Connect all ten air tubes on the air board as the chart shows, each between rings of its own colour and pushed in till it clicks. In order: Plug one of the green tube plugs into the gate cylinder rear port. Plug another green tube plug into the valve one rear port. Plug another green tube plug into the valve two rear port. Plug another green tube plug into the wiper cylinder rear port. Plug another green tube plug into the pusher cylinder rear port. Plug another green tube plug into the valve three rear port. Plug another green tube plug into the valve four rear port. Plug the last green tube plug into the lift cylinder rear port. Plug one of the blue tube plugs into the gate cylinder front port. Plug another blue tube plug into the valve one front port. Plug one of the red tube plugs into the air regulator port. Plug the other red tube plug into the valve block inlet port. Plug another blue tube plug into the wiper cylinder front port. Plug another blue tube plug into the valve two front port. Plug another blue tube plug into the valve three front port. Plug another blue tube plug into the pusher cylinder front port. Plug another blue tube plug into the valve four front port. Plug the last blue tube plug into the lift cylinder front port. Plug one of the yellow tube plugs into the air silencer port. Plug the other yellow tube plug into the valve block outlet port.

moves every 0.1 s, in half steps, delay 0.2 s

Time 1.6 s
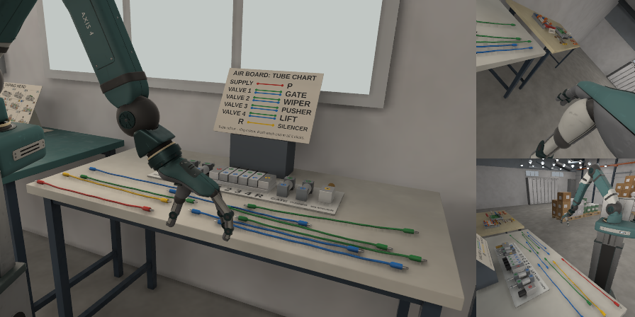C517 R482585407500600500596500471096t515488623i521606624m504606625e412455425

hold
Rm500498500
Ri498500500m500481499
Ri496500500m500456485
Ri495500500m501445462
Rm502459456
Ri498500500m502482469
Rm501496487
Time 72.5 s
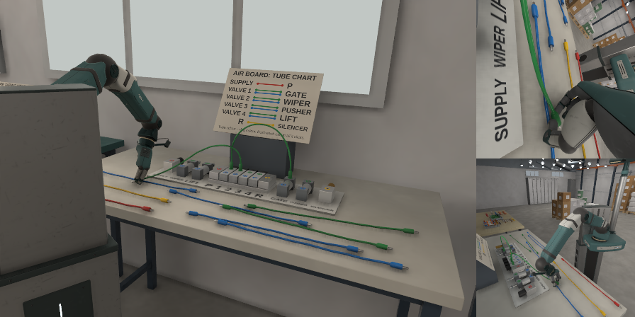C517 R408627574466594506517512402004t518533607i518559609m507544574e396521530

Rt501511494i502489493m500500497
Rt502518490i504483488
Rt502519490i504483489m500500497
Rt502518490m500500497
Ri504483489m500500497
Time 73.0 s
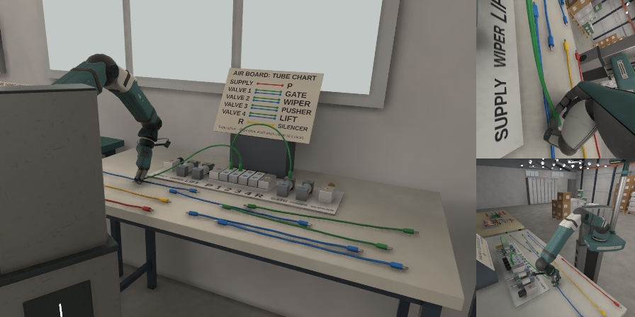C517 R408627574466594506517512402001t518535605i518557608m507544571e396521530

Rm500500497
Rm500500497
hold
R500492500m500500497
R500478500
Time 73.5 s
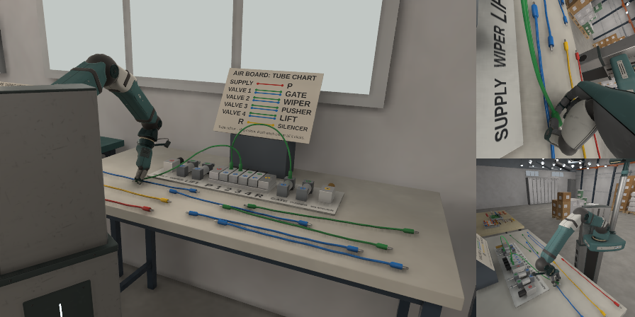C517 R408627574466594506517512402001t518535605i518557608m507544566e396521530

R503464499506498501500m500500497
R506456501515494502500
R512456503523490500500
R514462504528488500500
R516468505532484498500
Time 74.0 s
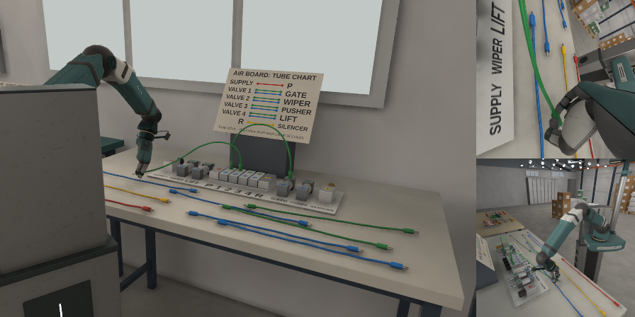C517 R410618575465593514521522405001t518535605i518557608m507544563e396511524

R516470505534484497500
R516470505535482496500
R517472506535480493500
R519472507536480491500
R522470506539478489500
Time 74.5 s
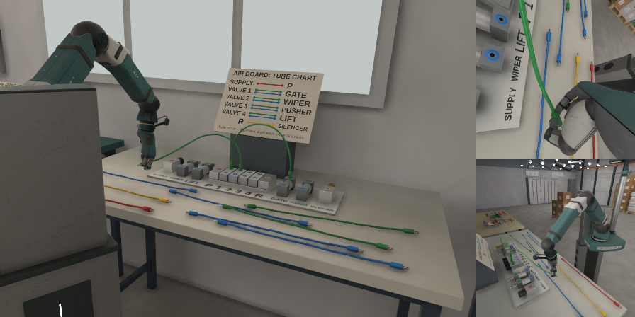C517 R414610577464586537537549421001t518535605i518557608m507544563e394497512

R522468506542476485500
R524468507542474481500
R528472508542474476500
R532474510543474472500
R533476511543474467500
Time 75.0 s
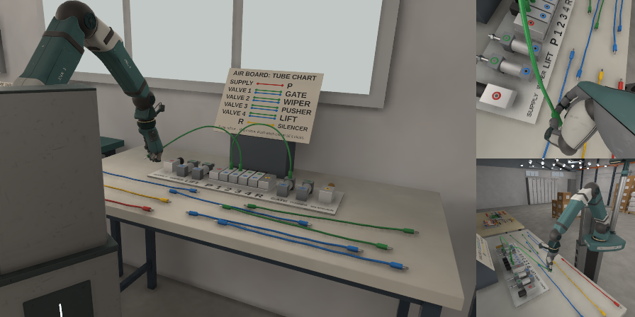C517 R422601581465571561564565460001t518535605i518557608m507544563e392486499

R536478510541474464500
R538484511540476461500
R538490511537478457500
R540494515537480454500
R544500517536484452500
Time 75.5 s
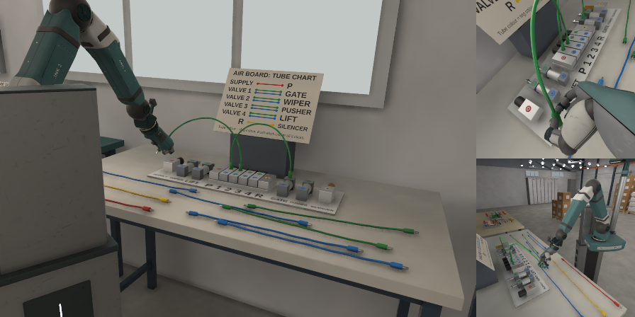C517 R430595584471559576588548496000t518535605i518557608m507544563e393484495

R550506525533486450500
R554514537530488450500
R558524556524494461500
R557534572514498476500
R550536577506498490500
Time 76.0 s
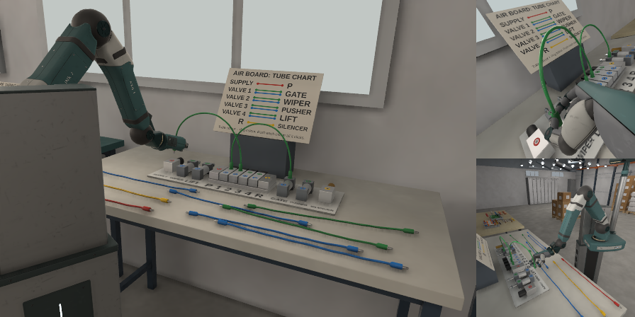C517 R445598596485545588599502516000t518535605i518557608m507544563e404496507

R544534571
R536526557
R527518540
R517510522
hold
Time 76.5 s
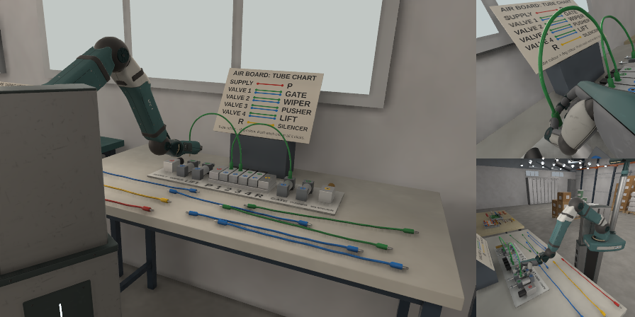C517 R454604611485544588599499517000t518535605i518557608m507544563e410510517

R502500501t502512494i503486491m500501499
Rt501508496i502489494
Rt501507497i502491495
hold
hold
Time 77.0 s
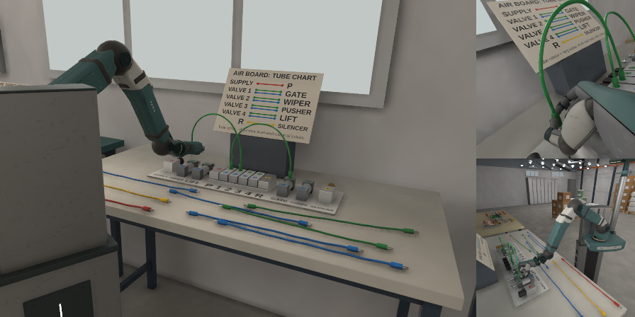C517 R455605612486544589599499517001t518534606i518557608m507545562e410511518

R502506501
R504512500
R504518500t501509496i502490494m500500501
R503520499500500500500
R503516499i501489494
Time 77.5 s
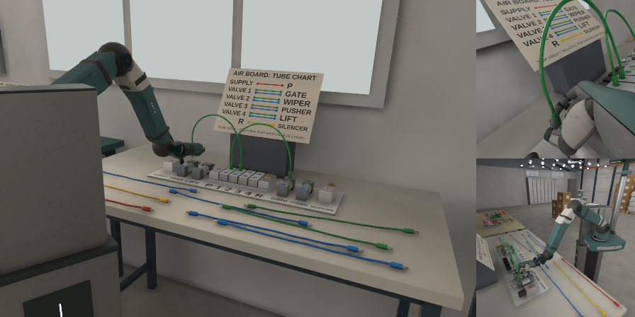C517 R456607612486544589599499516002t518534606i520557608m507545562e411513519

R502514501498500499500t502510495
R499510502493498496500i500489493
R497512501489496496500t502512494i502487492
Rt501513493i503485491
Rt501515493i503484490
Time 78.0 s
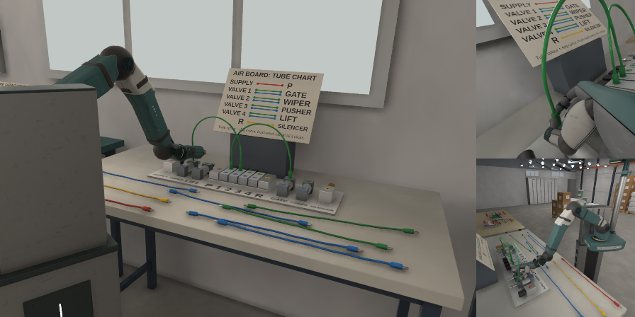C517 R456610613486548586598497518001t518535605i518558608m507545563e411515519

Rt501517492i504482489
hold
Ri503482488
hold
hold
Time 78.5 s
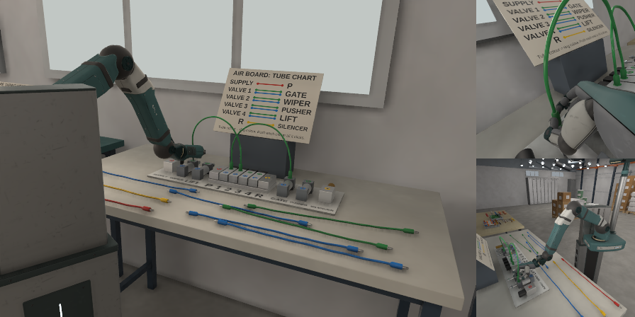C517 R456610613486548586598497518001t518535605i519558608m507545563e411514519

hold
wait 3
R498504499
R498498499
R496496495
R495496492
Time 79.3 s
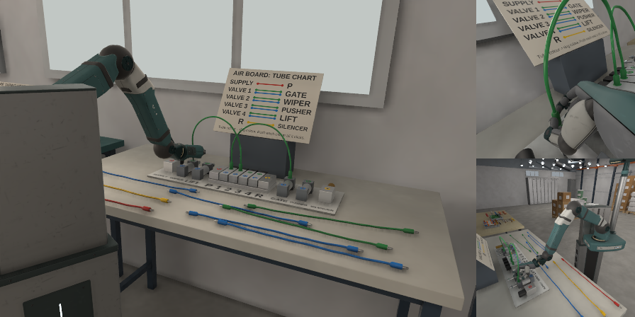C517 R456610612485549586598497518001t518535605i519557608m507545563e411514519

Rt502512494i503485491m500500499
R498498499t502508496i502489493
Rt502506498i502491495
hold
hold
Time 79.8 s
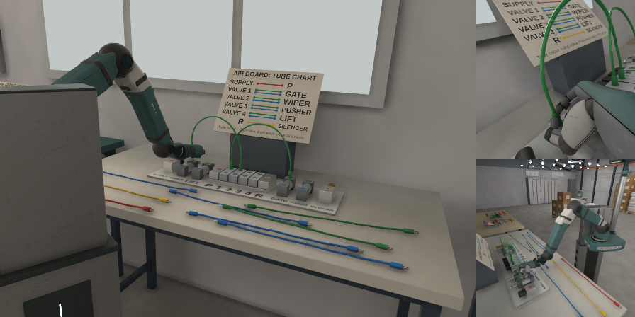C517 R456609611485549586598497518001t518535605i518557608m507545562e411513519

hold
R502500501
R502498504
R502498504t501508496m500500501
hold
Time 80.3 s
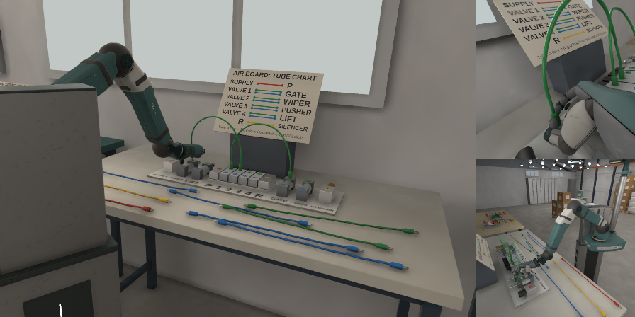C517 R456609612485549586598497518002t518534606i519557608m507545562e411513519

hold
hold
hold
R499504497
R500508496
R500510496
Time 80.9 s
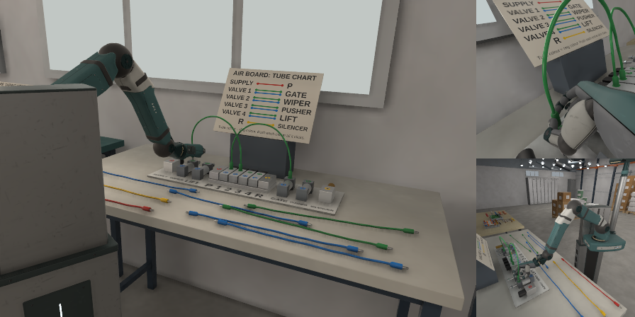C517 R456609612486549586598497518002t518534606i519557608m507545563e411513519

R499510497
R500506500
hold
Rt500510495i501490494
Rt500512494i501488493
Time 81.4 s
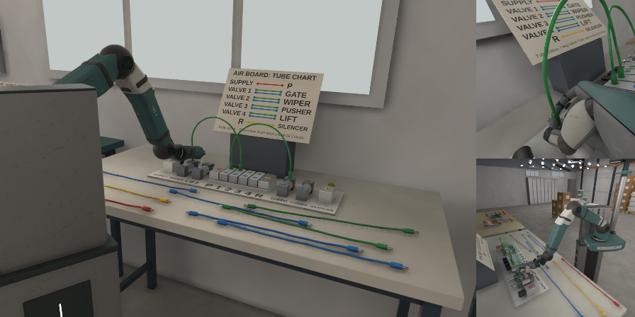C517 R456610611486549586598497518002t519534606i520557608m507545563e411514519

R500504500498500499500t501514493i502486491
R499504502491498499500t501516492i503484490
R498506503483496501500t502517491i504483489
R498510503483496501500
R499516502488496500500
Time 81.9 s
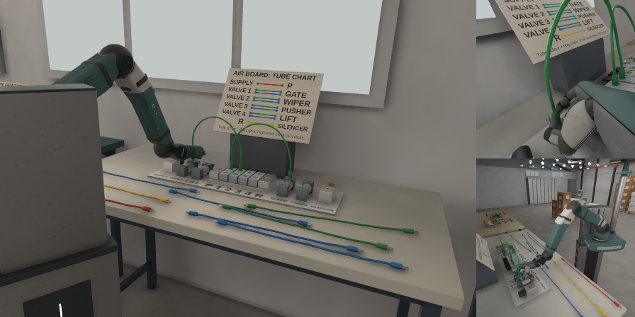C517 R456611612485554583598498520001t518535605i518557608m507545563e411513519

R499520502493498500500
R498524499
R498526499
R498528499
hold
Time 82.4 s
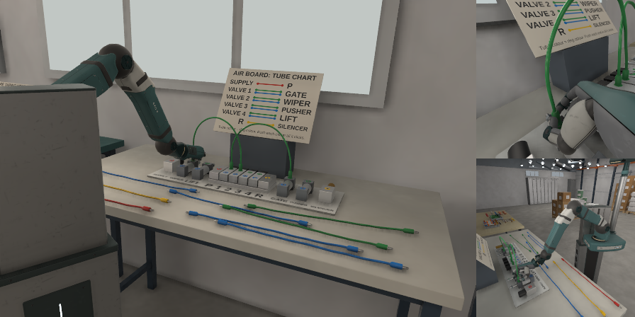C517 R456614612483558580598499521001t520535605i518557608m507545563e411514519

hold
R497514498
R497506498
R497498498
R497494498
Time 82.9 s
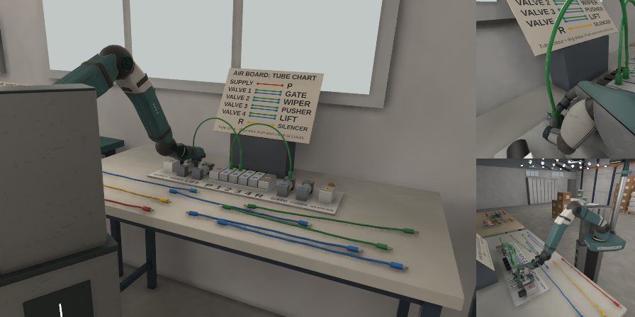C517 R456614612483559579598499521001t520535605i518557608m507545563e411514519

R498494499
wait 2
R498498499t501509496i502490495
R498500499t501500500i500499500
Rt500498501i500502500
R499500497t500496500i499504499
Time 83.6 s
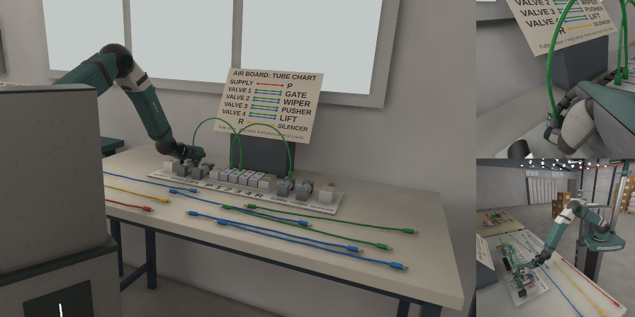C517 R456613612483559579598499521001t519535605i518558609m507545563e411513519

R502500489500502500500t499494500i499507499m500499503
R504498477t499494500m500499507
R504490465500504500500t499499500i500503499m500498507
R501482459500504500500m499499507
R491478453i500499500
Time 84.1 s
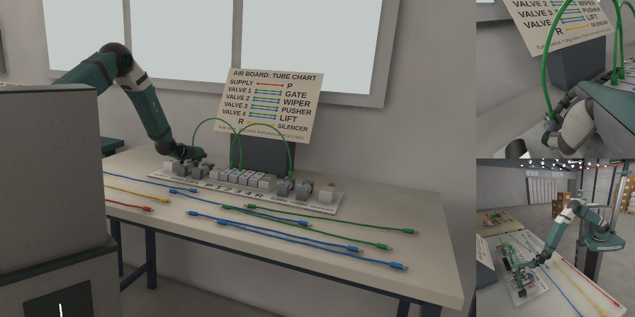C517 R457612607485559580598499519011t518528606i517565608m507544569e411511517

R481474446500502500500m500501503
R470470438
R468468429497500498500
R498466422486498485500m500500501
R534468416474494473500
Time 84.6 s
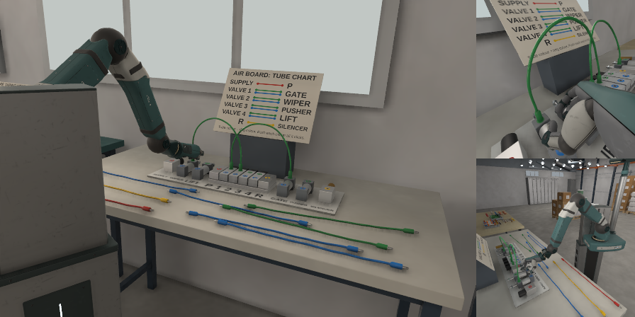C517 R451605591487559579598499517009t518530606i517565608m507544573e408499508

R556476415465492465500
R566486414462490463500
R569500416460490466500
R569516416459490468500
R569530416459488468500
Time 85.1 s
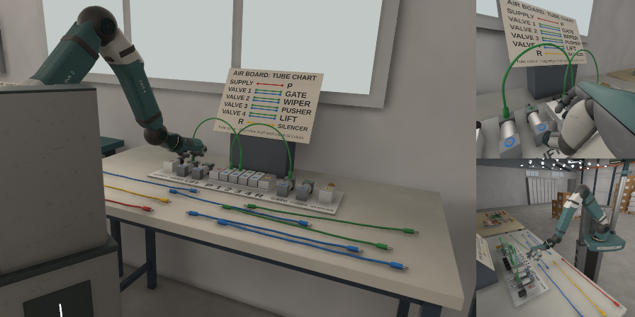C517 R464600570501580560594478527009t518530606i517565608m506543574e409490494

R566540421461488472500
R555538432467490478500
R540528445474492485500
R522514467485496491500
R510504487
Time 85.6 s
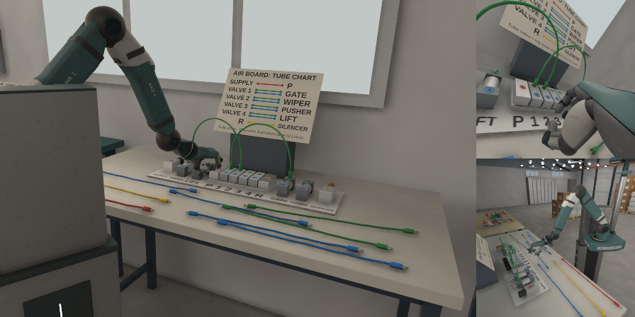C517 R481609549519593531583468546009t518530606i517565608m506543574e417492490

hold
hold
B499500501
B494500509
B484500524
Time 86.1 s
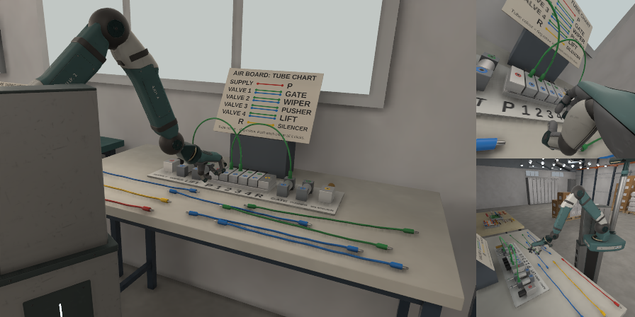C517 R483611546521594527582468548009t518530606i517565608m506543574e418493490

B472499540
R501500498 B463498553
R498500499 B456498562
B453497567
R500500500 B452497568
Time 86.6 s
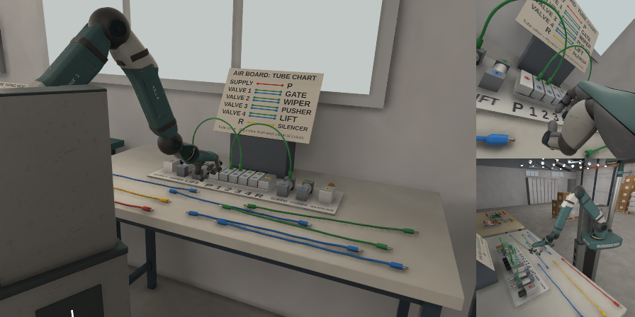C517 R477610548517594529575468559009t518530606i517565608m506543574e421493483

B456497562
B462498553
B471499541
R499500502 B481499526
B491500510
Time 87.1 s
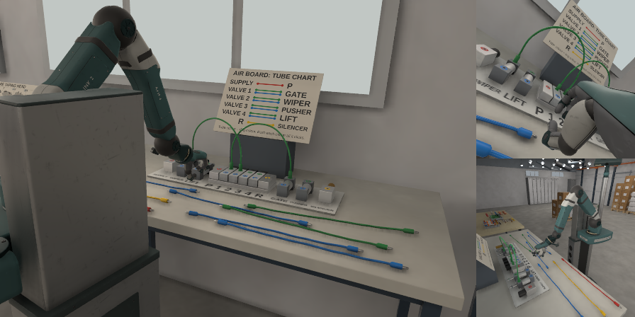C517 R467610550510594533559468574009t518530606i517565608m506543574e427493474

R500500500 B492500492
B483500475
B470501461
R507498497 B460502447
B453502438
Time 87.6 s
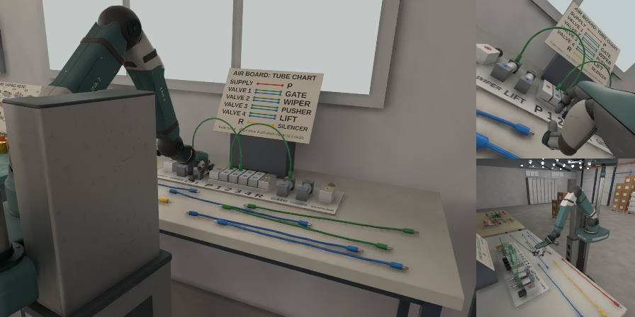C517 R476611546511594532560468573009t518530606i517565608m506543574e437493469

R500500500 B448503433
B445503429
B445503430
B449503434
B456503442
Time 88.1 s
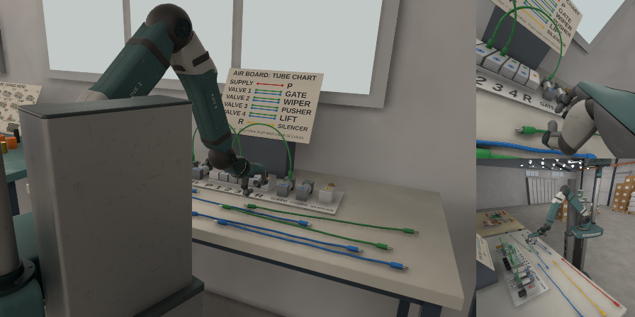C517 R532611506519594528578468554009t518530606i517565608m506543574e472493445

B465502454
B475501470
B487501485
R496500502
hold
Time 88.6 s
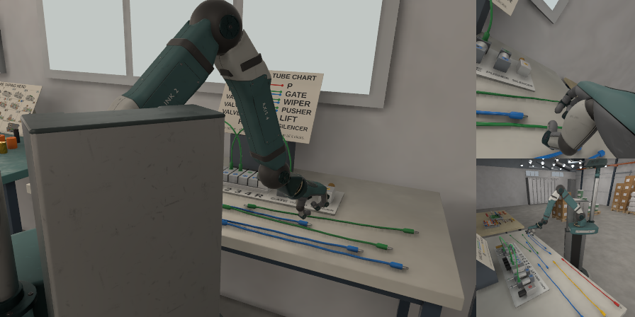C517 R558610477522594525585468542009t518530606i517565608m506543574e489493426

hold
hold
R527498493485492493500
R556496489469484486500
R581494478457476481500
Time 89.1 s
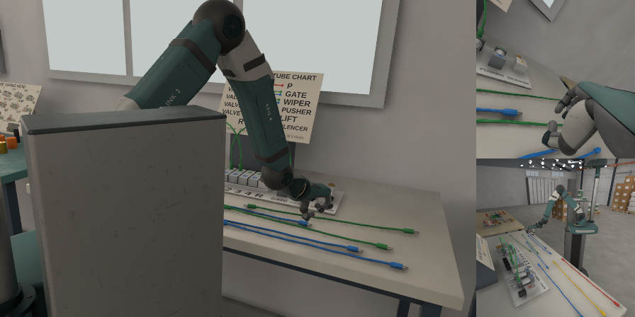C517 R558611477523594524585468543009t518530606i517565608m506543574e489493426

R597492470448470478500
R608494464443466478500
R610502464444466480500
R602522466448466482500
R584542469455470485500
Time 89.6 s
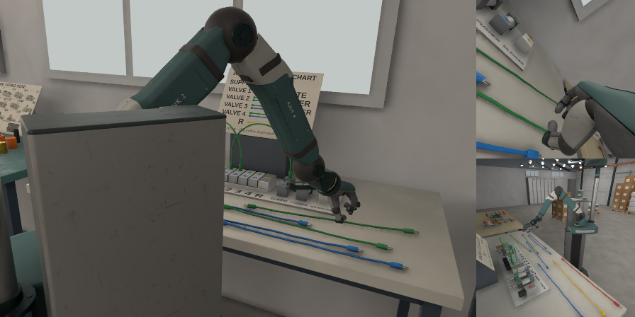C517 R584609469539592489564482575009t518530606i517565608m506543574e498499424

R546550481471480490500
R514548492487490494500
R498530499
hold
hold
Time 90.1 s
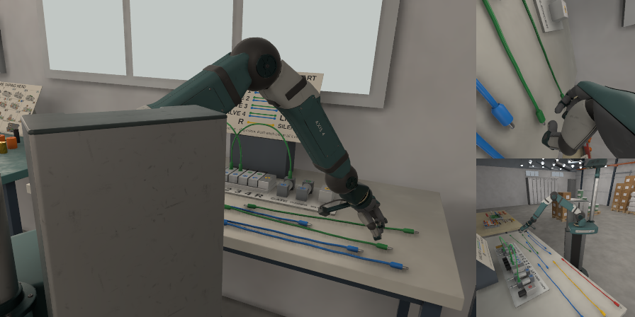C517 R598620463550582473547500588009t518530606i517565608m506543574e507510425

hold
R507516504
R515532507
R513536506
R505530503
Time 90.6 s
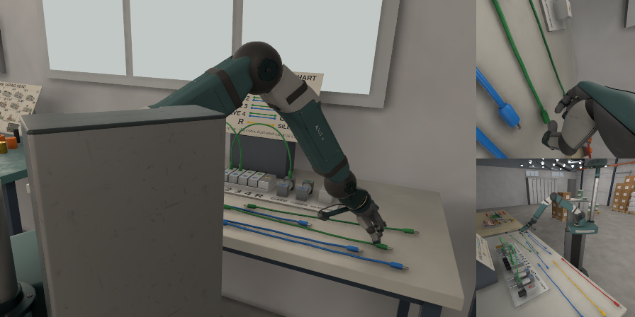C517 R600624464551582473547500588009t518530606i517565608m506543574e509513426

R499518502
hold
hold
Rt500504501i501495500
hold
Rt500504500i501495500
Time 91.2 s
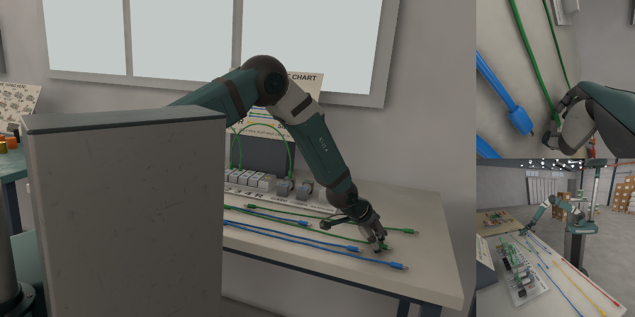C517 R601627465551582473547500588008t518530606i518564608m506543574e510516427

Ri500495500
Rt500500499i500498499
Rt501507496i501492496m500500498
Rt502514492i503487491m500500497
Rt502516491i503485491m500500497
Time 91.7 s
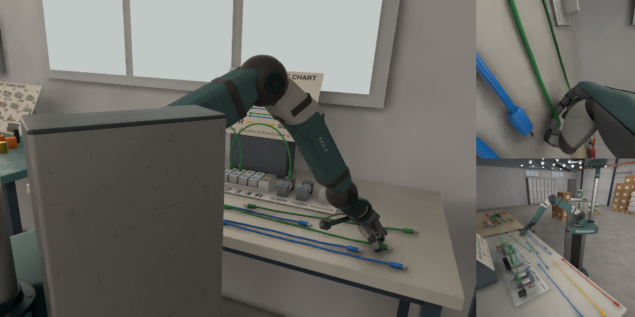C517 R601628465551582473547500588002t518534606i518559607m506543574e510516427

Rt502516491i504483490m500500497
Rt502515492i503485492m500500497
Rt502517491i503483490m500500497
Rm500500497
Rm500500497
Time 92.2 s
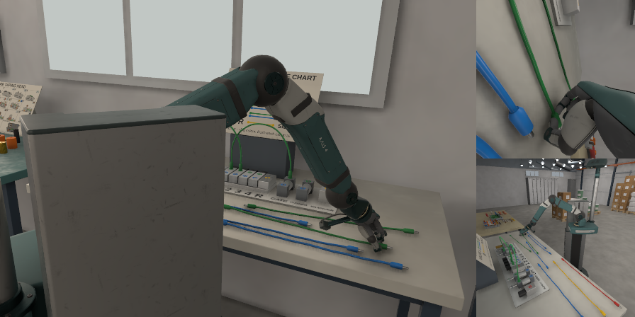C517 R601627465551582473547500588001t518534606i518558607m507544569e510516427

Rm500500497
R500490500
R498476499500500500500m500501497
R494462506506504501500t501515491i502485490
R488456516512508503500t501511494i502488493m500501498
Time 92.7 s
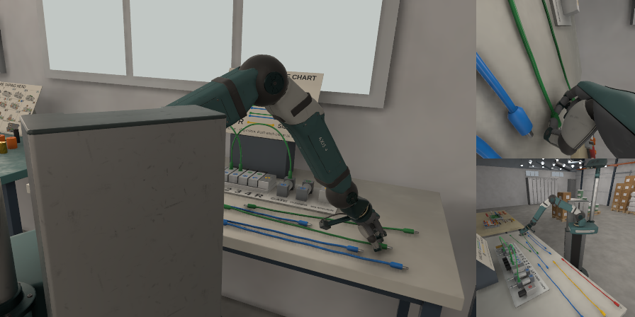C517 R601625465551582473547500588001t518534606i519558608m507544564e509515427

R484458527520512505500t500507496i500492495m500501498
R479464532526518507500m500501499
R477466535530518509500
R475468538530518509500t502509496i501491495
R474470540532518510500t502507497i502492496
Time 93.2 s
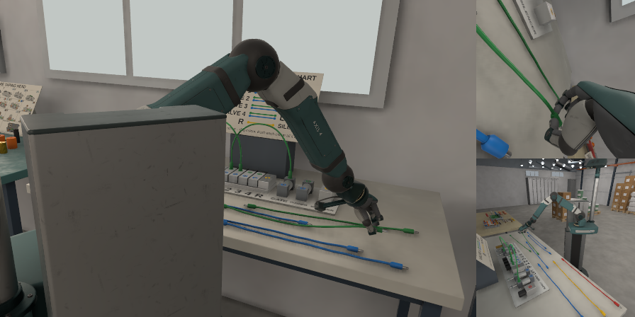C517 R595615472544589484558485580002t517534606i518558608m507546562e504507427

R473470542534520509500
R469470544538520511500
R467468548538520514500t501508496i501492495
R463468554542520516500
R460468558545522518500t501507497
